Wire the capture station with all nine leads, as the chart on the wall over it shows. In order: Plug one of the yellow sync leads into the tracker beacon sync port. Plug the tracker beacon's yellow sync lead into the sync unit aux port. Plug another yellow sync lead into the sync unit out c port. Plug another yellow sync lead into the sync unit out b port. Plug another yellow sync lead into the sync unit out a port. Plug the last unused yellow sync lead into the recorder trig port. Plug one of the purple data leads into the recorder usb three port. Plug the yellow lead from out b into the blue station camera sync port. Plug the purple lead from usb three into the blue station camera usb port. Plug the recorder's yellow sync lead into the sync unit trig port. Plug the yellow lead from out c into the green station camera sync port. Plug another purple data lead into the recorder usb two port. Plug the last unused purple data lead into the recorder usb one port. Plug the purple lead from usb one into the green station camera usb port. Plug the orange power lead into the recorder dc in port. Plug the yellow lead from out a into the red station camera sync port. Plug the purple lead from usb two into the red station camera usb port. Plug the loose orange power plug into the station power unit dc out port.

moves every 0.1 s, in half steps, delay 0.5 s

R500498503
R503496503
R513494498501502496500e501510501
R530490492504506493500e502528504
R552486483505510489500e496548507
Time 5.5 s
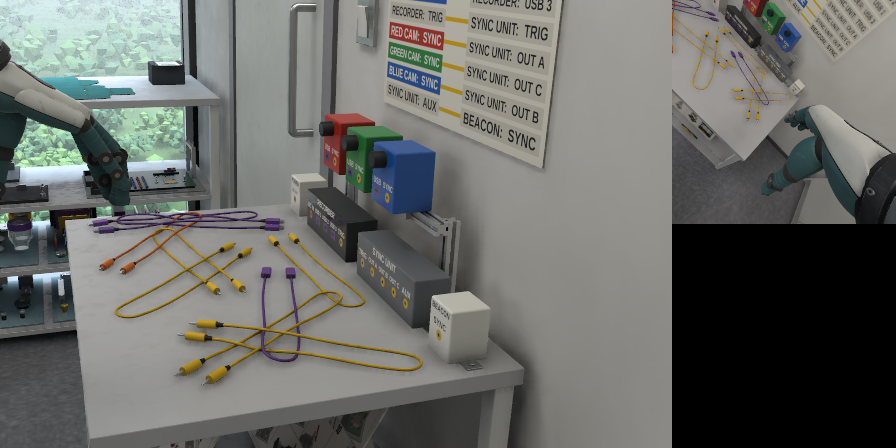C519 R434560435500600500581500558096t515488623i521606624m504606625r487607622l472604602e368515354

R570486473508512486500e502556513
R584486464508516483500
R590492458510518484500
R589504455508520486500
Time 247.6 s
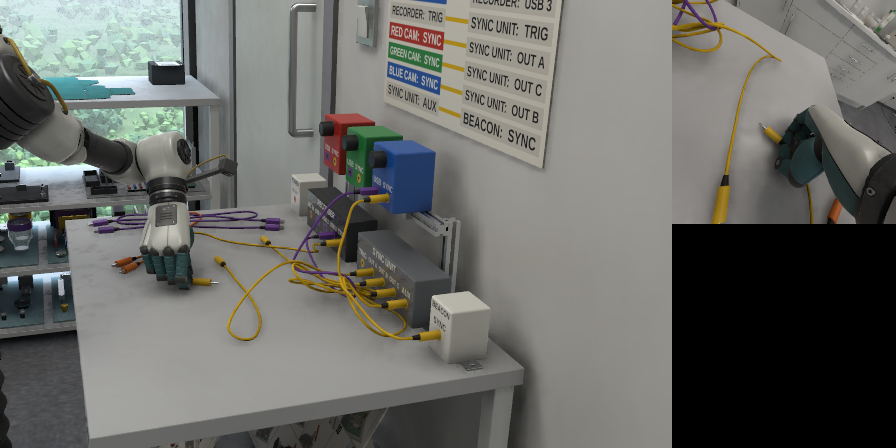C519 R444629542514599501506500400000t518538604i519554605m507544567r490540559l479539554e393549507

R497478503t501503499i501496499
R499480501r500501499l500501499
R499486501
Rt500505498r500501499
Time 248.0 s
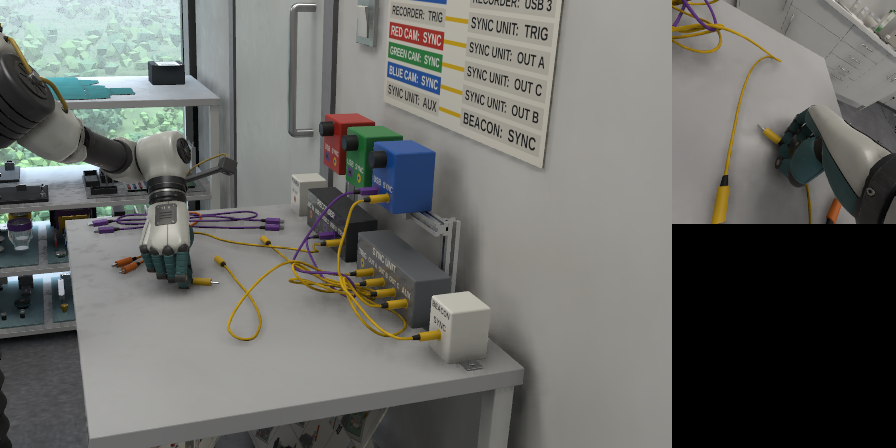C519 R444628541514599501506500400000t518539605i519554607m507544564r490541557l479540552e394548506

R499496501
hold
hold
R506488506499498499500t501506497i501494497
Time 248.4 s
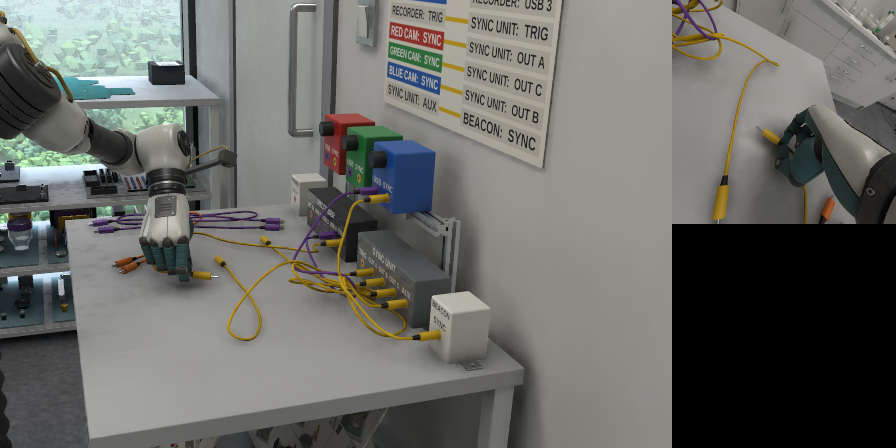C519 R444625542514599501506500400000t518538606i519554607m507545563r490542556l478541551e397545505

R513476510496494499500
R529458516493490499500
R540442522490486496500
R554426524488486492500
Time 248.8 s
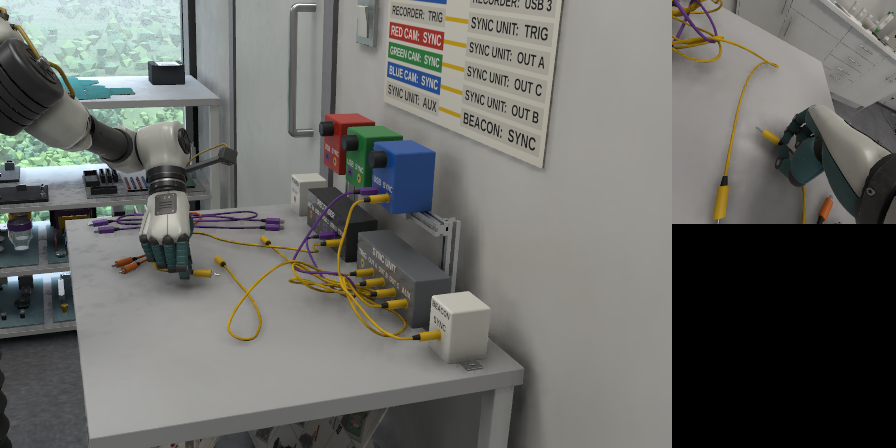C519 R444624542514599501506500400000t517538606i519554608m507545563r490543555l478542551e397544505

R566416527488490489500
R581416522490500485500
R592428513494510480500
R599458503501508479500
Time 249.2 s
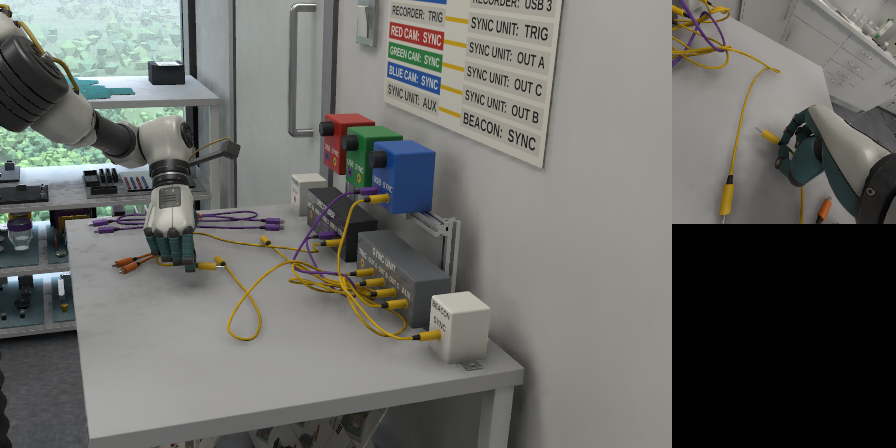C519 R448619543515599499511497401000t518538606i520554608m507545563r490543555l478542551e402541506

R600492496508496474500t501507496i500494496
R595530494512480476500t501509496i501492496
R586558497512464478500t501510495i501491495
R572578497512456484500t502511494i502490494
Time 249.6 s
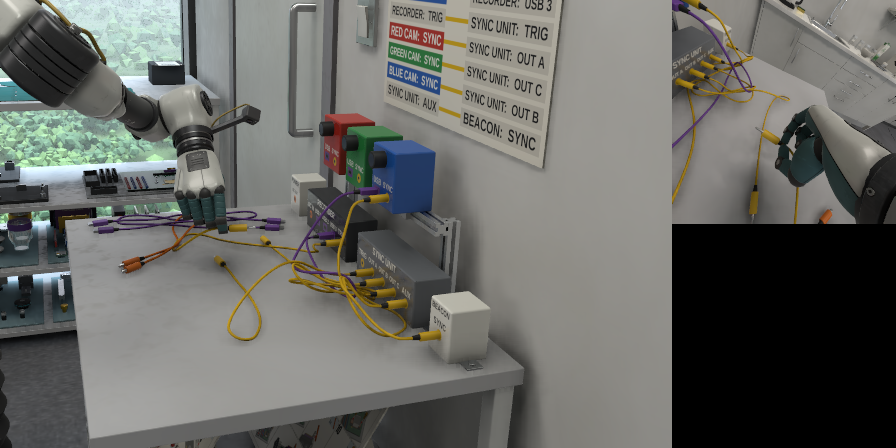C519 R460605547522597493515490402000t518538606i520554608m507545563r490543555l478542551e409534509

R556586496511458488500t502513493i502488493
R544580495508470494500t503514492i503487492
R532570498504482498500
R528550505t502511494i502489494
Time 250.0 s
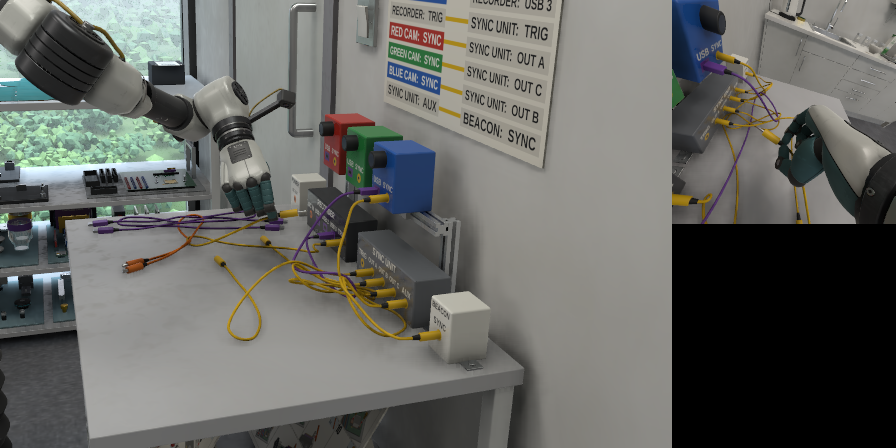C519 R484604547538593499518492402000t517539606i520554608m507545563r490543555l478542551e409539515

R526530511t502508496i502492496m500500501r500500501l501500501
R520514511t501505497i501495497m500500503r500499503l501499502
Rt501504498i500496497m500499504r500499504l501499503
hold
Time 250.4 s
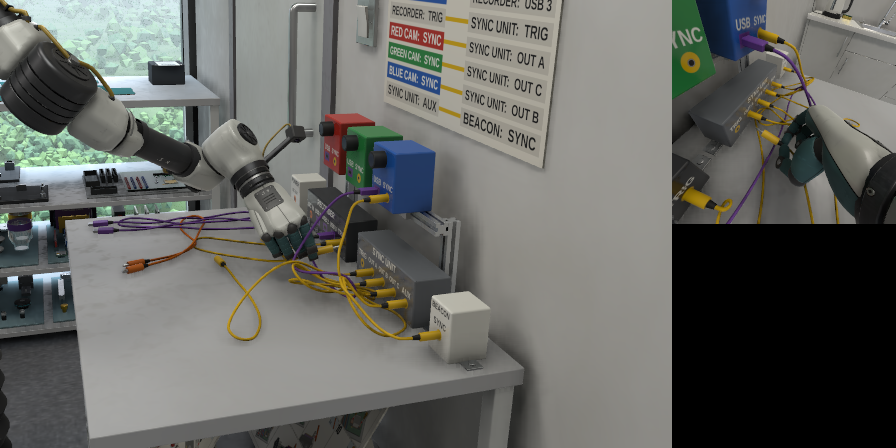C519 R494618546542590514539496408000t517539606i519553608m507545563r490543555l478542551e404547518

Ri500495497
hold
hold
hold
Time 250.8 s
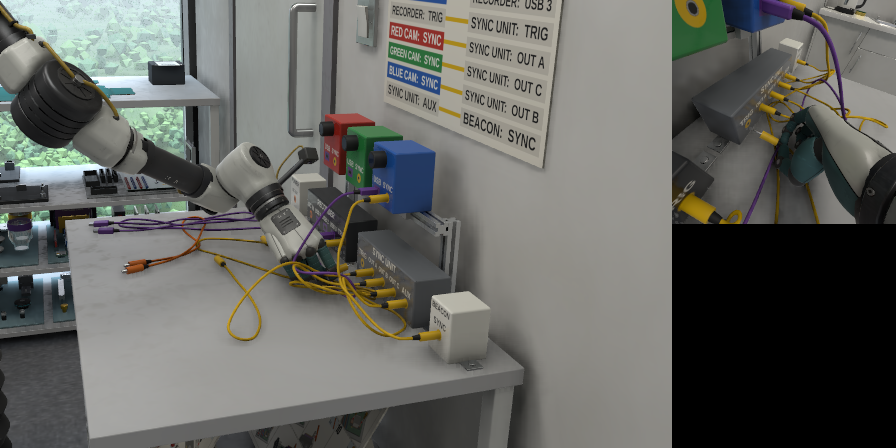C519 R501626548541590516542497409000t517539606i520553609m507545565r490542558l479541552e403554529

hold
R497496500
hold
hold
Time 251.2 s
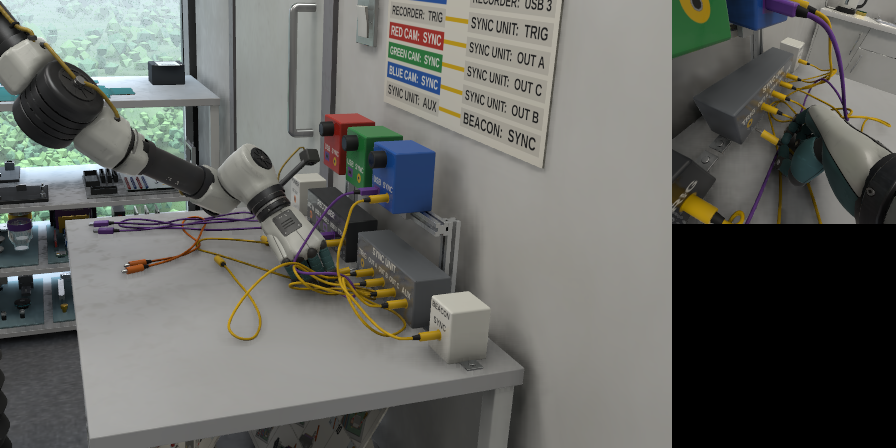C519 R501626548541590516542497409000t517539606i519554608m507544567r490542560l479541554e403554529

R497494500
R496486499
R494478500500498500500
R499482501
R502490504
hold
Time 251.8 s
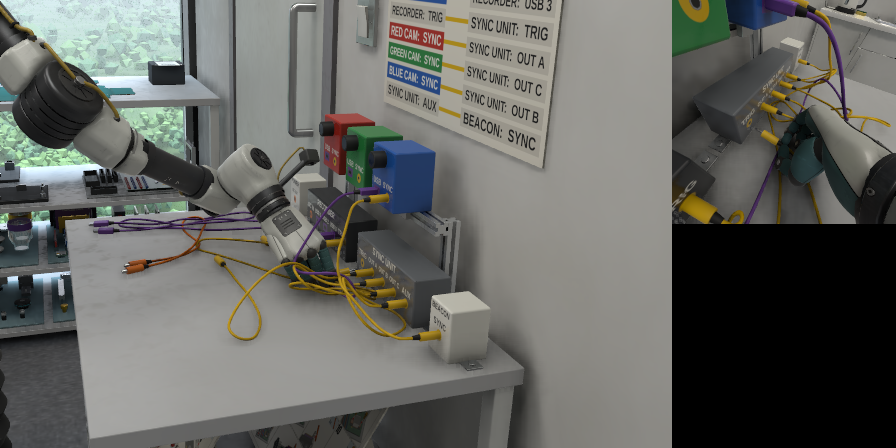C519 R500626548541590516542497409000t517539606i519554608m507544567r490542560l479541554e403554529

R500496503
hold
R499496501
hold
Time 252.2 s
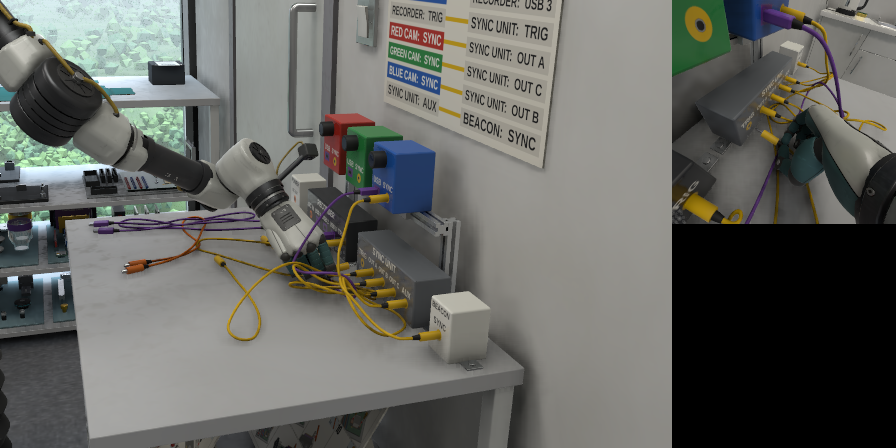C519 R500624547541590516543497410000t517538606i519554608m507544567r490542560l479541554e403552526

R500496503
R504496504
R506496506
R506496506
R506496506
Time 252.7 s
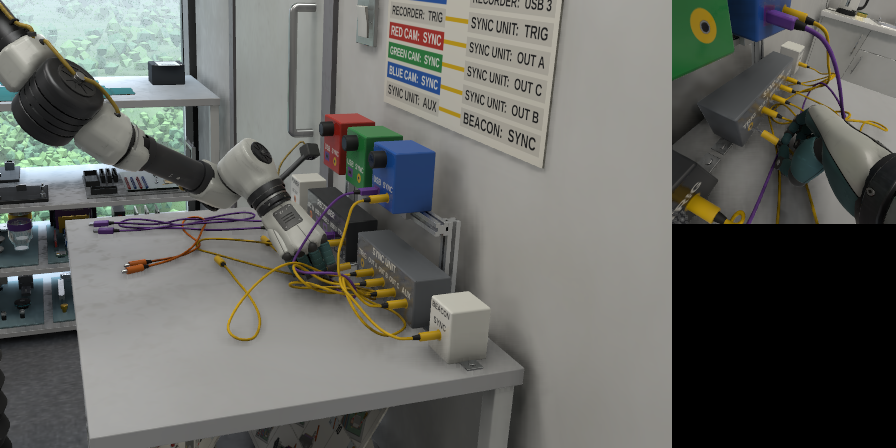C519 R501624548541590516543497410000t517538606i519554608m507544567r490542560l479541554e403552527

R507494504
R504492501
R503488500
R503484500
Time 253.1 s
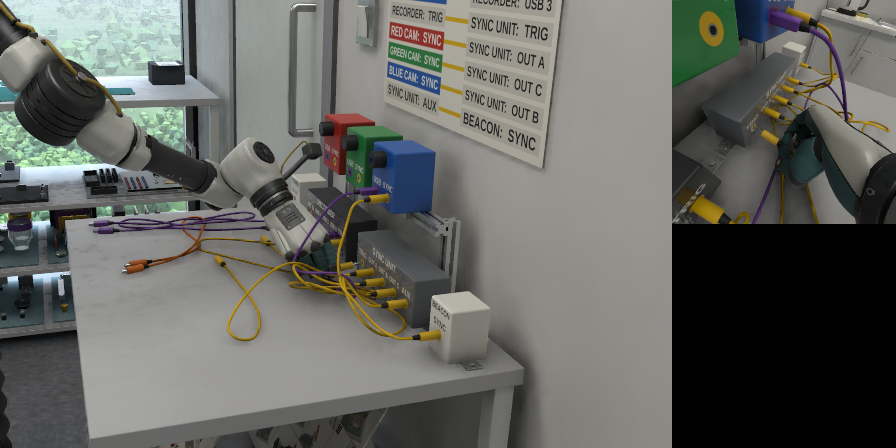C519 R502624548541590516543497410000t517538606i519554608m507544567r490542560l479541554e404552529

R503482503t501505498m500500501
R502484504t501506497
R502488504t501507497i501494496
R502492504i501493496
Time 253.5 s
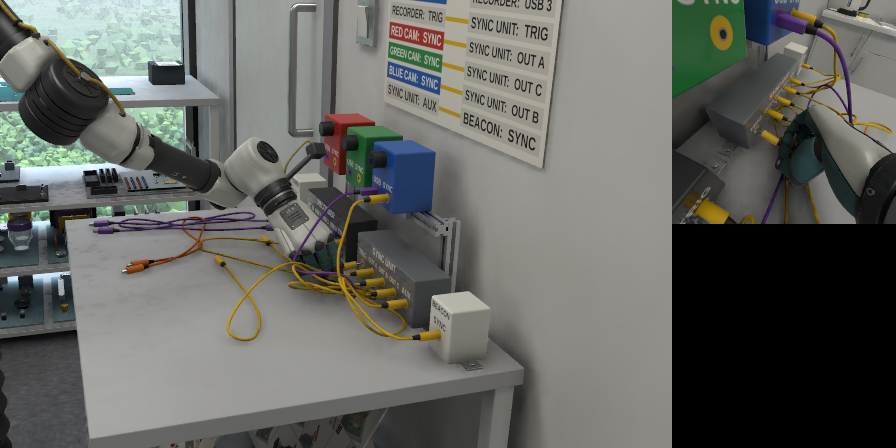C519 R503623549541590516543497410000t517538606i519554608m507544567r490542560l479541554e404552530

Rt502508496i502492495
Rm500500499
Rt502509495i502491494
Ri501490494r500500499
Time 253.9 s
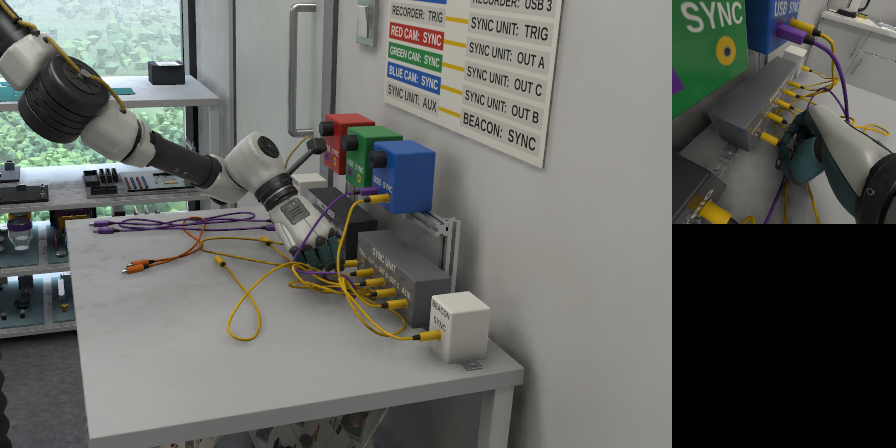C519 R503621549541590516543497410000t517539606i519554609m507544567r490542560l479541554e405551529

hold
Rt501510495i501489493m500501498r500501498l500501499
Rt501508496i501491494r500501498l500501498
R504494504t501507497i500492495m500501498r500501498
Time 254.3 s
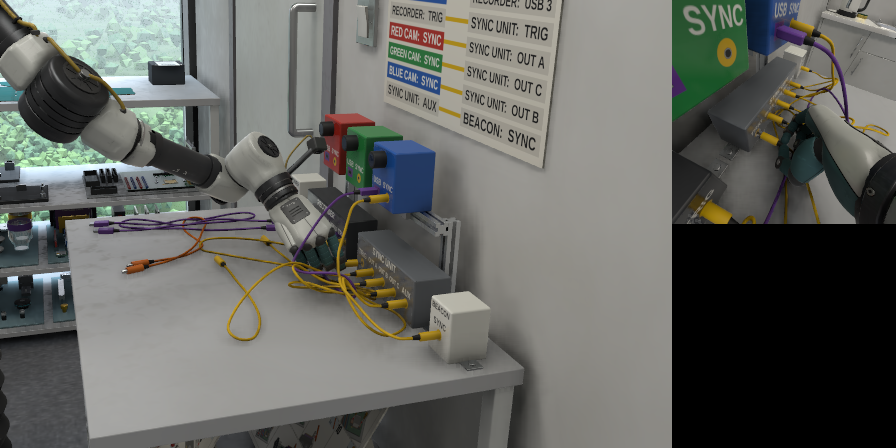C519 R503621549541590516542497410000t518539606i520554609m507544567r490542560l479541554e405551529

Rt501505498i500493496m500500498r500501498l500500498
R504494504i501494496
R506494506t501504498i501495497
R507494504m500500501r500499501l500500501
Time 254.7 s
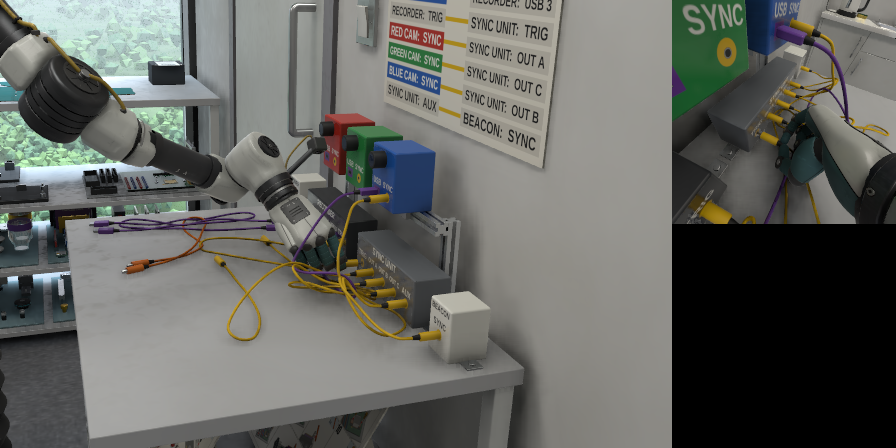C519 R503621549541590516542497409000t518539606i521554609m507544565r490542558l478541553e405551529

R506496503t501504499i501496497m500500502
R506496503r500499502l501500502
R506494506t502503499m500500502l501499502
Rr500500502
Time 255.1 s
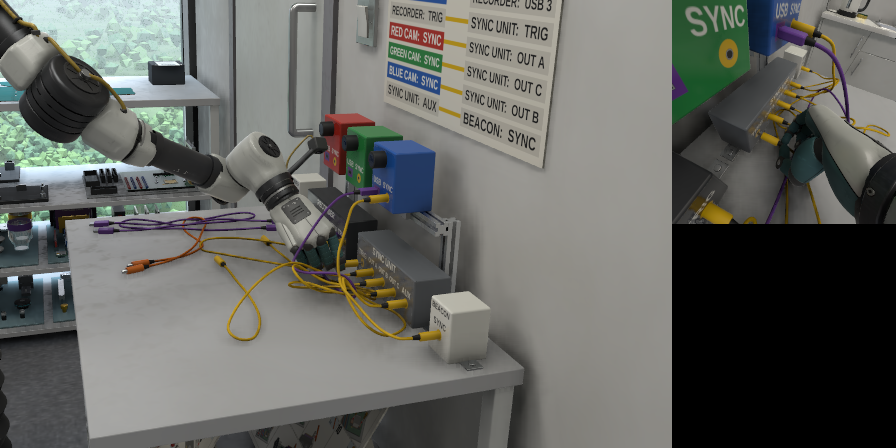C519 R504621549541590516543497410000t517539606i519554609m507545563r490543556l478541551e405552530

R504494504i501496498m500499502
Rl500500501
Rr500499501
hold
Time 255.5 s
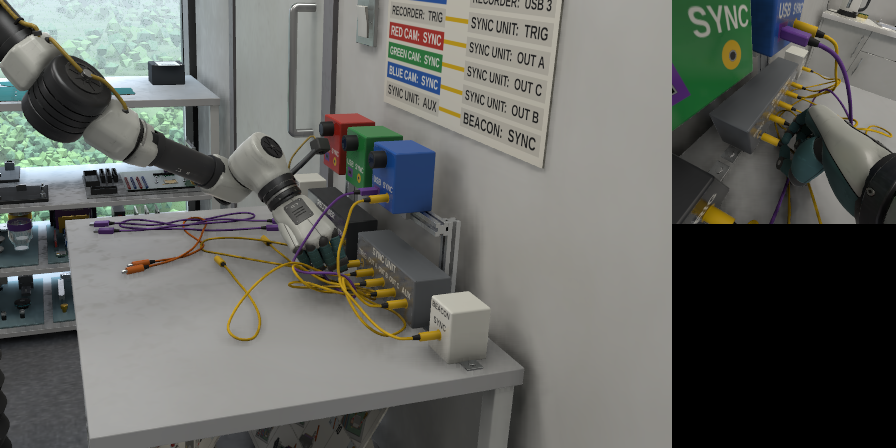C519 R505622549541590516542497409000t516539606i519554609m507545565r490542558l478541553e405552531

R504492507t503509496i502490494m500500501
R507492510t504517490i504483488
R510492512t505520487i504480485m500501499r499501499l500500499
R513490515t505520487i503479484r499501498
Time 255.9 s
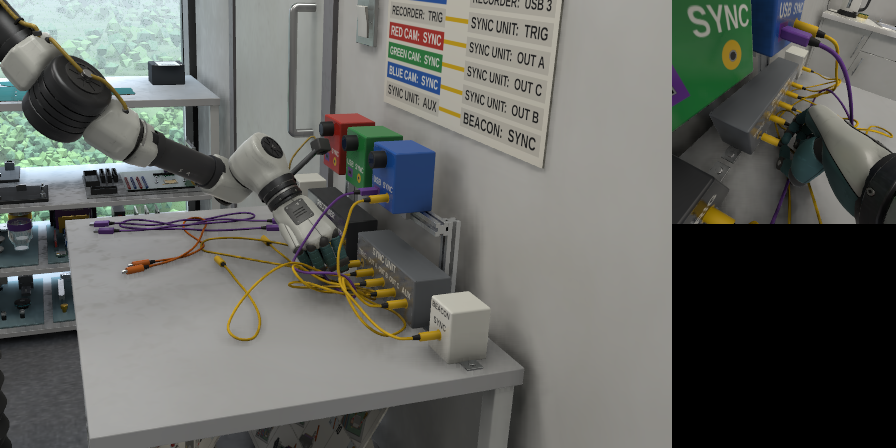C519 R505622549541590516542497409000t516539606i519555609m507544567r490542560l478540554e405552531

R515490517t506520487i505479484m500501498
R517488517t506521486i505479483m500500498l501501499
R515490517i505478483r500500499
R516488518
R520486519t506522485i506477482m500500499r500501499l500500499
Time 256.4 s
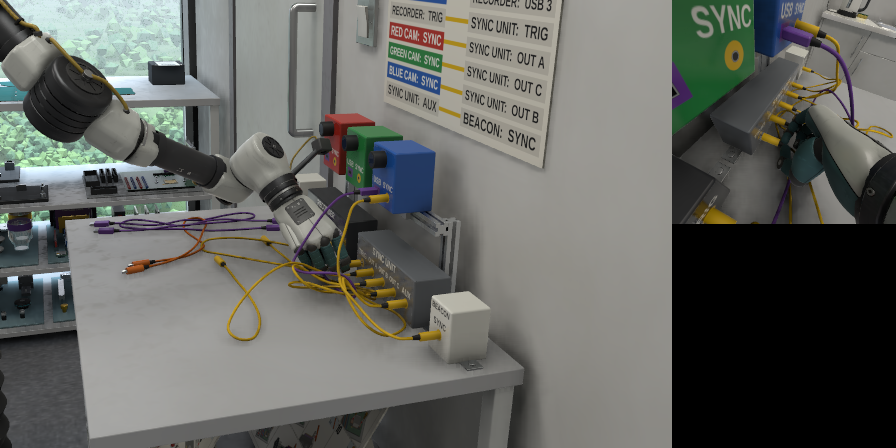C519 R505622549541590516542497409000t515540605i519554609m507544567r490541560l478540554e406552532

R523486519
R525486521t507523484i506476480r500501499
hold
R517488517
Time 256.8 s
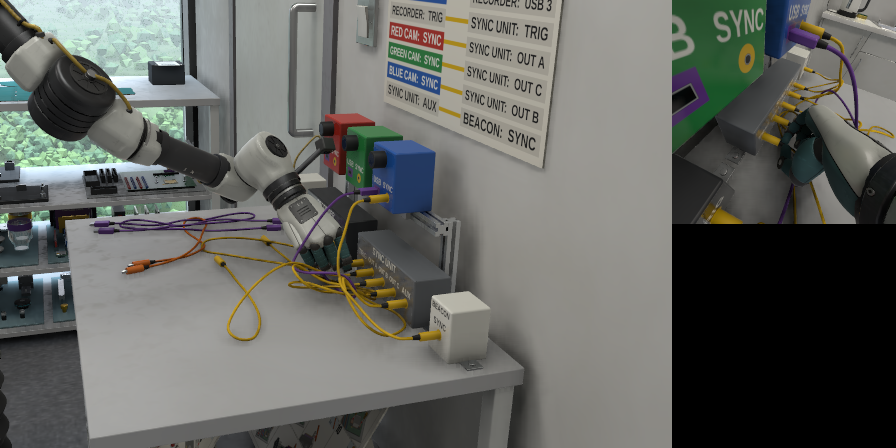C519 R506622550540590515542497409000t515540605i519555609m507544565r490542558l479541553e406552535

R509492508t508524483i507475478m500501499r500500499l500501499
R502494504
R496496502
hold
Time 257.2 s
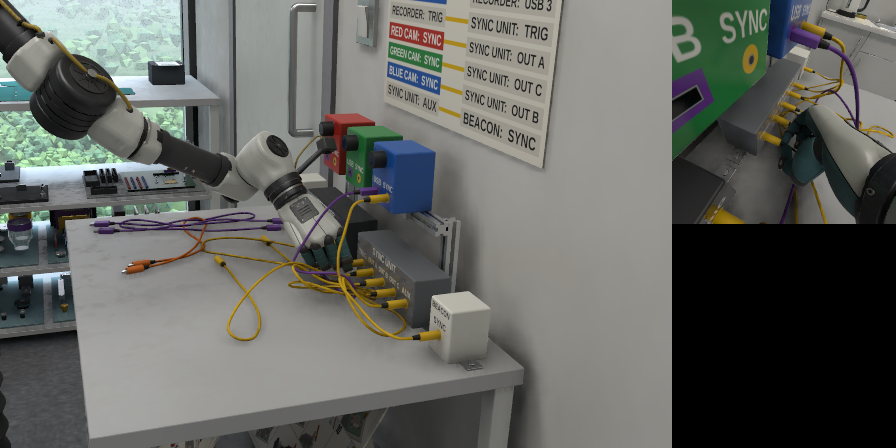C519 R507622550540590515541497409000t514540605i518555609m507544564r490543557l478541552e406553538

R500494506
hold
hold
R503494506t506521485i505477481m500499500l500499501
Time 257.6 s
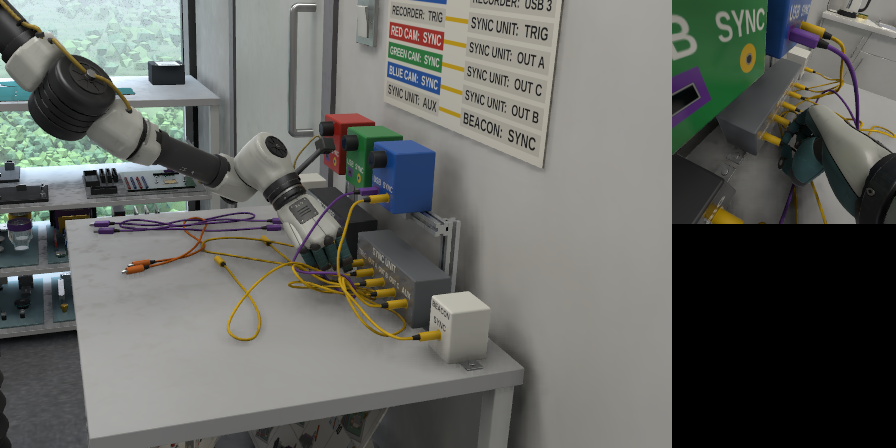C519 R507622550541590516542497409000t514541605i518555609m507545563r490543556l478542551e406552536

Rt504511493i503488490m499499504r500498504l501498503
Rt503497500i500501497m499500507r500496505l501498506
Rt502492502i499506499m500499509r500499505l501498507
Rt503491502i499507499r500500503
Ri499506500m500499504r500500502
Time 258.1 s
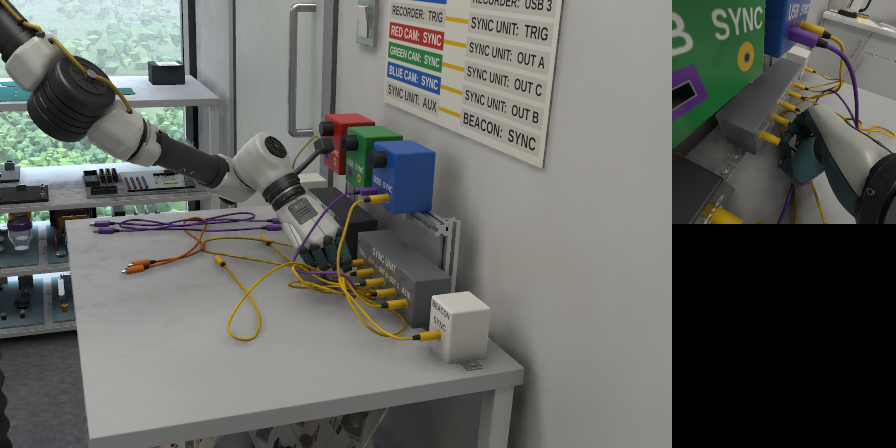C519 R506622550541590516542497409000t515541605i519555609m507545563r490543556l478542551e406552534

Rt500498500i499505501r500500502
Ri500500501r500500502
R494492500t500501500m500500501r500500502
R490486499i500498500r500500502
